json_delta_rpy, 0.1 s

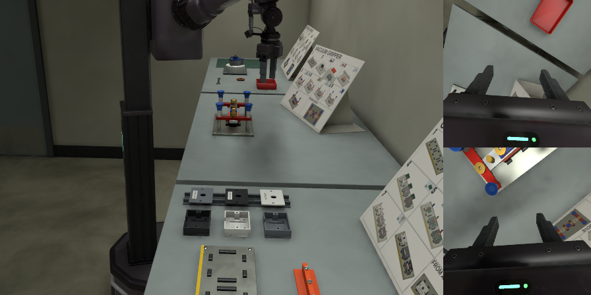R 342 -199 1056, 0 1 -100, 72 70 1, 65. L 496 349 1156, 1 -1 -100, 99 16 1, 80. Base. Camera -217 -1686 1390, 24 90 -36, 97 -25 2

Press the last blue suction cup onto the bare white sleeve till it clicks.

{"right": {"position": {"x": 2.7, "y": -20.0, "z": 2.4}, "rotation": {"roll": -0.2, "pitch": -0.2, "yaw": 0.0}, "grip": 0.61}, "left": {"position": {"x": 0.1, "y": -0.6, "z": 0.1}}}
